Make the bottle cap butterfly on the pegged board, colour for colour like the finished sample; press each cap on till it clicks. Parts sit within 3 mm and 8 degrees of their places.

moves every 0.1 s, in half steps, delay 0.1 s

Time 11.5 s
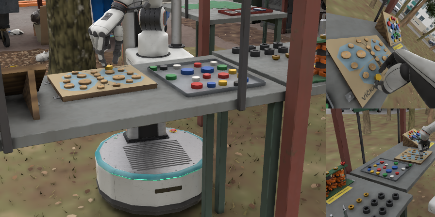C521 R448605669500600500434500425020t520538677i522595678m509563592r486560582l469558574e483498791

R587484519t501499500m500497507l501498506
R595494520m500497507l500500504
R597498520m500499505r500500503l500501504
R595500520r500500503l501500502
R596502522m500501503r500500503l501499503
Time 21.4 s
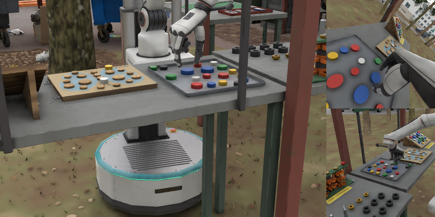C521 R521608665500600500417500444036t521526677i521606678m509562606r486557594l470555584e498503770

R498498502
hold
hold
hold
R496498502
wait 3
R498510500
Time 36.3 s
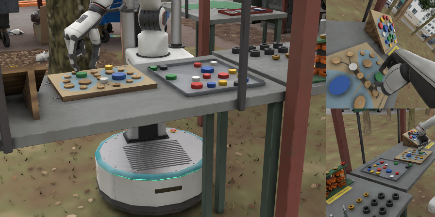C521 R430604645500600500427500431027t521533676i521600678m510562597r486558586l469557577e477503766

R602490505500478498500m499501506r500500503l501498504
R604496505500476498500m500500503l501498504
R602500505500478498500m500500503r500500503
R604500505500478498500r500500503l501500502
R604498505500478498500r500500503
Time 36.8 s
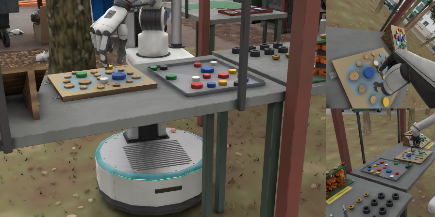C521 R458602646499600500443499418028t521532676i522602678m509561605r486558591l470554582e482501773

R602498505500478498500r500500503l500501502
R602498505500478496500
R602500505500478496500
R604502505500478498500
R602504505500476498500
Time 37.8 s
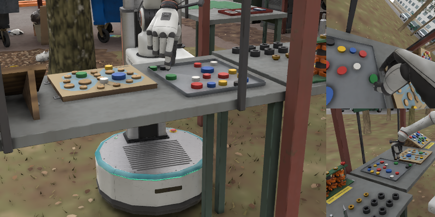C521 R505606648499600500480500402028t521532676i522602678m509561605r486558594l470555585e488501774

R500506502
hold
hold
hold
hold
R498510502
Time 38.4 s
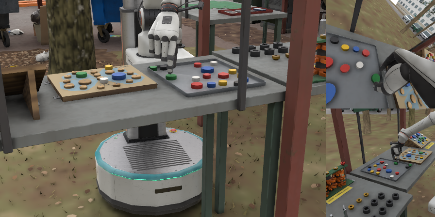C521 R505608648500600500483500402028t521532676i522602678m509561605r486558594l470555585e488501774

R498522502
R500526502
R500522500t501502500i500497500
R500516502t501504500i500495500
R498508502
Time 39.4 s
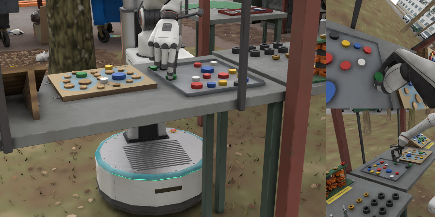C521 R505614648500600500483500402020t522537676i522595678m509561605r486558594l470555585e488502771

R500496502t500507498i500493498m500499495r500500496l501501496
R500484502500502500500i500494499r500500496
R496466502500504500500m500500495r500500496l501501496
R486446503500506500500m500500495r500500496l501501496
R467438505500508500500m500500496r500500496
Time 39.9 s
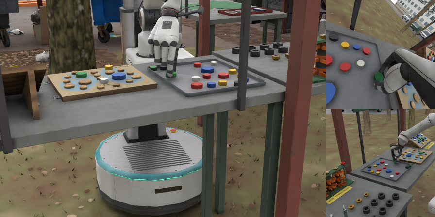C521 R504609648500600500480500402019t521538676i522594678m509561599r486558589l470556580e488501774

R437448511500508500500m500500496r500501496l500501497
R410470514500508500500m500500496r500501496l500501497
R396488517500508500500m500500496r500501496l500501497
R392496517500508500500m500501496r499501496l500501497
R392498515500508500500
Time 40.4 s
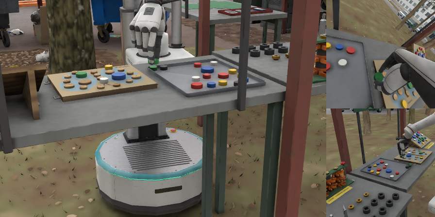C521 R483600651501600499473500404019t521538676i521594678m509561592r486559582l470558574e484499782

R392500515502508502500m500502498r499502498l500501498
R392500517502508502500
R396504517500508502500
R415512513500508502500
R435520510500510502500
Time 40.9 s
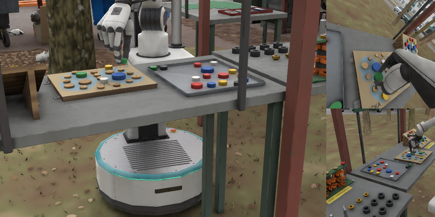C521 R454601655501600500466500406020t521538676i521594678m509563589r485560580l469559572e481499782

R463524505500510502500
R486524503500508502500
R498518502500506502500
R502508502
hold
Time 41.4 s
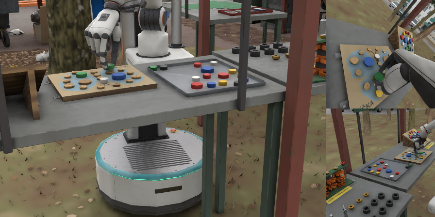C521 R447607656501600500459500409020t521538676i521594678m509563589r485560580l469559572e480500779

hold
R500498500
hold
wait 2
R500504500
R500508500
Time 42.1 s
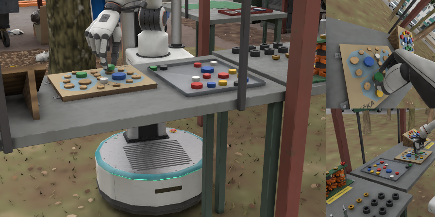C521 R447607656500600500459500409020t521538676i521594678m509563589r485560580l469559572e480500779

R502512500
R502512500t500504499i501495499r500501499
R500512500t500501500i500498500r500500499
R500508502t500499500i500501500r500499500
Rt500499500i500502500r500500501
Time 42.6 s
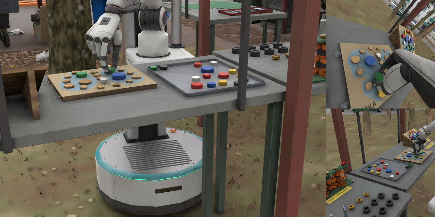C521 R448610656500600500459500409021t521537676i521595678m509563589r486560579l469559572e479500778

Rt500498500i500502500
R500488502t500498500i500502500
R504476502t500498500i500503500m500500501l500500501
R524468504i500503500m500499507r500499502l500499502
R547466508t500497500i500503500m500499508r500497509l501497507
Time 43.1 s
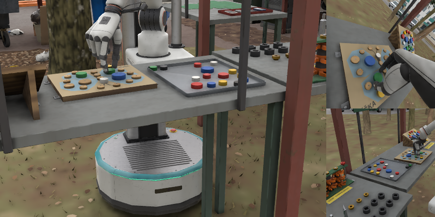C521 R449607656500600500459500409025t521534676i521598678m509563590r486560581l469559572e480500780

R571472512t500493501i500507500m500500509l502496507
R591482516m500500508r500499505l501498507
R601492517m500499507r500500503l500499505
R603496517r500500503l500500504
R601500517r500500503
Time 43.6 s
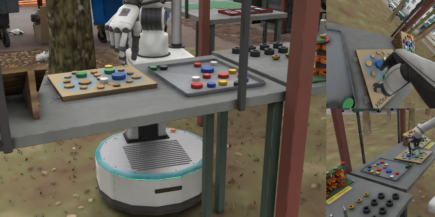C521 R471602659500600499459499409035t521528677i521606678m509562604r486557590l469555583e484499788

R601500517r500500503
R601500517
R601500517
R601500515
R599502514502500498500
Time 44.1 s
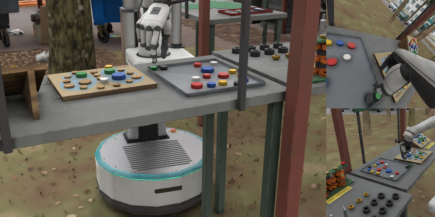C521 R499602664499600499459499409035t521527677i521606678m509561605r486557594l469555584e485499789

R601502517
R601500517
R599502516
R597506516
R583510513
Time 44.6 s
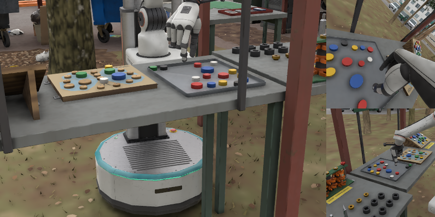C521 R527602668499600500459499409035t521527677i521606678m509561605r486557594l469555584e490499783

R565514510
R542520508
R518520504
R504514502
R498506502
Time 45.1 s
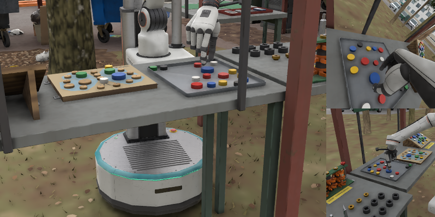C521 R540607670500600500459500409035t521527677i521606678m509561605r486557594l469555584e495500779

hold
R498498500
hold
hold
hold
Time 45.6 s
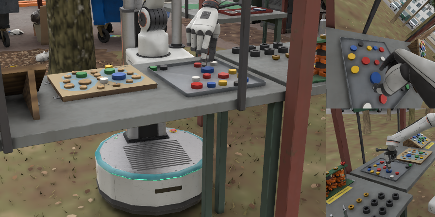C521 R540608670500600500459500409035t521527677i521606678m509561605r486557594l469555584e495500779

hold
hold
R496500500
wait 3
R500510500
R500520500
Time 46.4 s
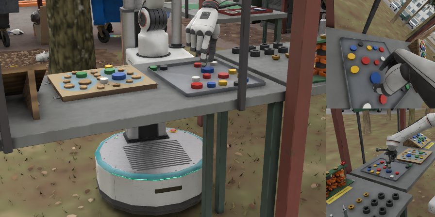C521 R540609670500600500459500409035t521527677i521606678m509561605r486557594l469555584e495501779

R500524500
R498520500t500504500i500498500
R498514500t500506500i500496500
R498508502t500506500i500496500
R498504502t500505500i500496500
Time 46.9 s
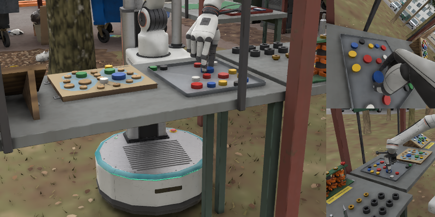C521 R540614669500600500459500409028t521533677i521603678m509561605r486557594l469555584e496501777

Rt500505500i500496500
Rt500502499i500498499
Rt501506499i501494499m500501497r500500496l501501497
Rt501507498i501493499m500500495l501501496
R498496502r500500496
R498484502500502500500i500493499m500500495r500500496l501501496
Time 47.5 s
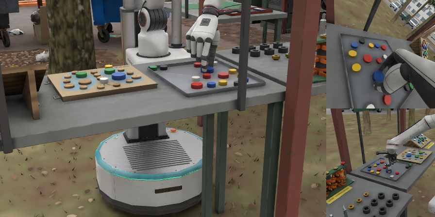C521 R540614669500600500459500409026t521535676i522602678m509561600r486557590l470556581e496501777

R496468500500506500500m500500496r500500496
R481452492500510500500m500500496r500501496l501501497
R459444486500514500500m500500496r500501496l500501497
R434454476500516500500
R413468466500518500500m500500496r499501496l500501497
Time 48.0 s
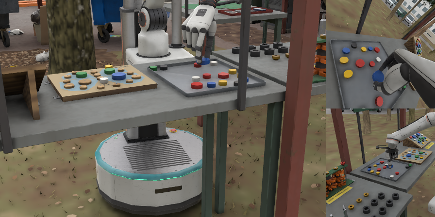C521 R532602666500600500450500414026t522534676i521601678m509562594r486558584l470558575e493500779

R401482461500518500500
R401490461500518502500t500507499i501493499m500501497r500501497l500501498
R401496463500518502500
R399498461498518502500m500502498r500502498
R399498461498518502500
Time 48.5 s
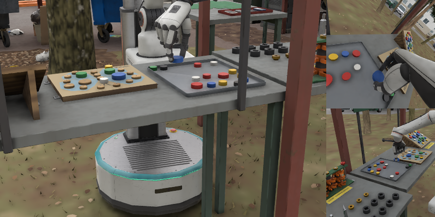C521 R504600655501600500436501423027t521534676i521601678m509563590r486560580l469559573e490501776

R401500461498516502500
R399500461500518502500
R399498461500518502500
R401500463498518504500
R401500463498516504500
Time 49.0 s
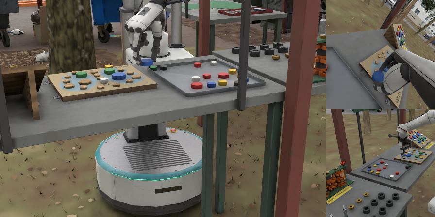C521 R477600645501600501424501435027t521534676i521601678m509564589r486560579l469559572e487503767

R401498461498516502500
R401498461498518502500
R403500462498518502500
R401502461498518502500
R399504461498518502500
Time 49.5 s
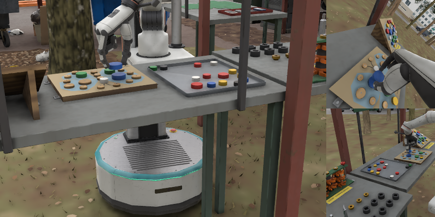C521 R450600634501600501414501448027t521534676i521601678m509564589r486560579l469559572e481508755

R405506464498518504500
R420512469500518504500
R436518474500516502500
R461520485498514502500
R482520494498512504500
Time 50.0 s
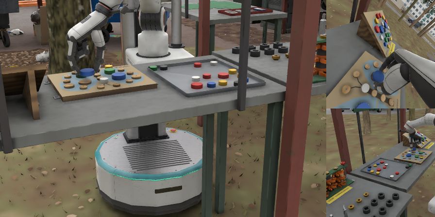C521 R430604626501600501407501462027t521534676i521601678m509564589r486560579l469559572e475516742

R498514500498508504500
R502506500
hold
hold
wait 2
R502498502
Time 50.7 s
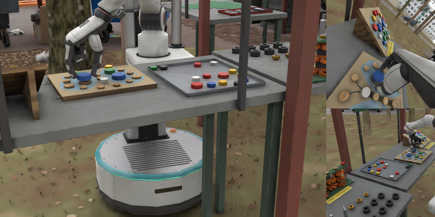C521 R429606625500600500406500466027t521534676i521601678m509564589r486560579l469559572e475517741

R504498502
hold
hold
hold
R500504502
R500508502
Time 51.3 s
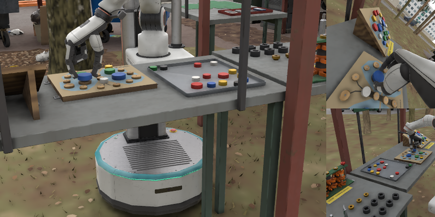C521 R430607625500600500406500466027t521534676i521601678m509564589r486560579l469559572e475517741

R500512504
R500512504t500505499i501495499
R500512502t500502500i500498500
R500508502t500499500i500501500
Rt500499500i500501500
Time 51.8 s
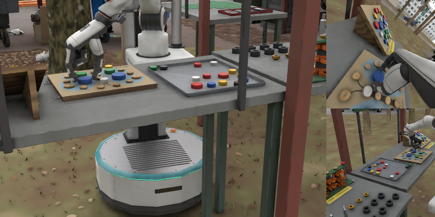C521 R429610626500600500406500466028t521534677i521602678m509564589r486560579l469559572e475517740

Rt500498500i500502500
R502490502500498500500t500498500i500502500
R506478501500496500500t500497500i500503500
R524466500500492500500t500496500i500501500m500499505r500499502l500498503
R548464500500488500500t500501500i500497500m499498517r500497514l501496512
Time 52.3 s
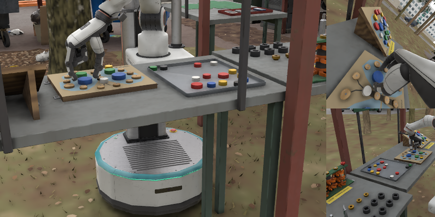C521 R432606625500600500407500462033t521530677i521606678m509564590r486560580l469559573e476516742

R576470499500486500500t500504500i500497500m499498515
R599482496500486500500t501508499i501495499m500500506r500499506l501499505
R609490495500486500500t501500500i500499500m500501502r500500503l500500502
R609496497500486498500t500502500i500496500m500501500r500500501l501500500
R607496497500486498500t499497501i499500501m500500502r500500502l500500501
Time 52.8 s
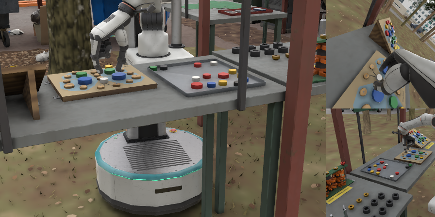C521 R458602624499600500413499450027t522534676i522602678m509562604r486557593l470555584e484513746

R605496497500486498500t500501500i500498500
R607498497500486498500t500498500i499500500
R607500497500486498500t500498500
R605498497500486498500
R607498495500486498500
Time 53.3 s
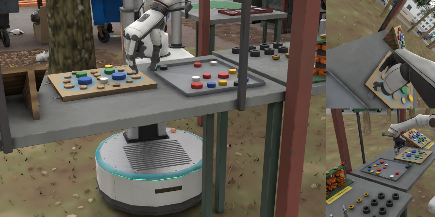C521 R487602623499600500420499439028t521532677i521601678m509562605r486557594l469555584e493513746

R607498495500486498500
R607500495500486498500
R605502495500486498500
R601504497500486498500
R587510497500486498500
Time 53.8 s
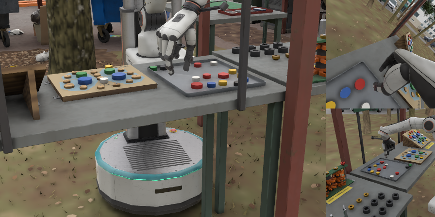C521 R516603621499600500429500430028t521532677i521601678m509562605r486557594l469555584e503517744

R568514498500486498500
R540518499500486498500
R516518501498488498500
R504514502498492498500
R498506500
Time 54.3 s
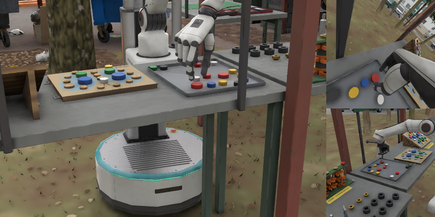C521 R527608621499600500437500422028t521532677i521601678m509562605r486557594l469555584e506518743

hold
R498498502
hold
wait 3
R496498502
hold
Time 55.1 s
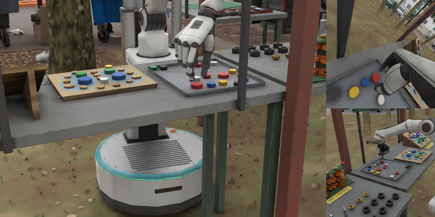C521 R527608621500600500437500422028t521532677i521601678m509562605r486557594l469555584e505518743

hold
hold
R498510500
R498520500
R498526500
R498522502t500503500i500497500
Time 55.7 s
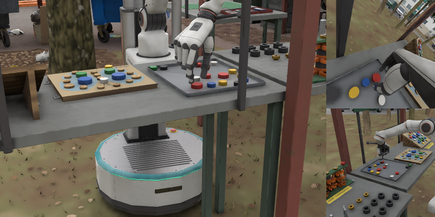C521 R527611620500600500438500422028t521532677i521601678m509562605r486557594l469555584e506519742

R498516502t500505500i500494500
R498506502t500505500
R498500502t500505500i500494500
Rt500504500i500494500
Rt500501499i500498499
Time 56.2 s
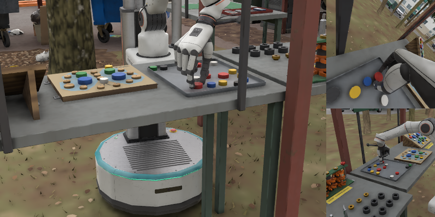C521 R527614620500600500437500422020t521537677i521595679m509562605r486557594l469555584e506519742

Rt500504499i501495499m500500498r500500498l501500499
R500500502t500507498i501493498m500500495r500500496l501501496
R500496502r500500496
R498484502500502500500t501508498i501493498m500500495r500500496l501501496
R496466502500504500500t501508499m500500496r500500496l501501497
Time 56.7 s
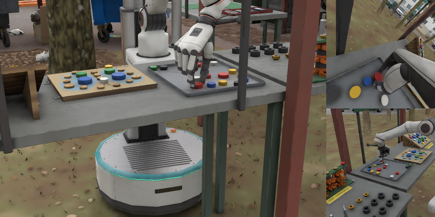C521 R527613621500600500437500422019t521538676i522594678m509562600r486557589l470556580e506519742

R485446507500504500500m500500496r500500496l501501497
R469438513500506500500m500500496r499501496l500501497
R440448521500506500500i500493499m500500496r499501496l500501497
R415468531502506500500m500500496r500501496l500501497
R403486536502508500500m500501496r500501496l500501497
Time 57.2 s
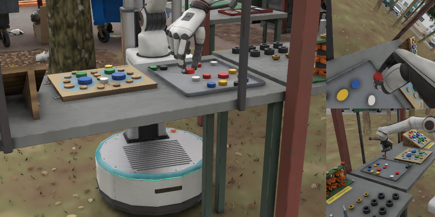C521 R515600625500600500433500426019t521538677i521595678m509562593r486558583l470558575e500513749

R399496536500508500500
R399500536500506500500i501492498m500502498r499502498l500501498
R402498538500506500500
R402498538500506502500
R405502536502508502500
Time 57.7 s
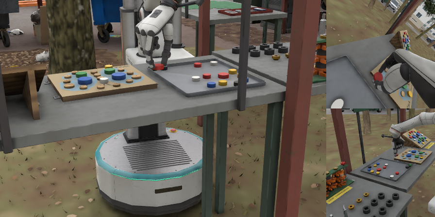C521 R488600635501600499429500430020t521538677i521594678m509564589r486560580l469560572e490506760

R417512531502508502500
R440520523500506502500
R465524515500506502500
R485522507500506502500
R496514502500506502500
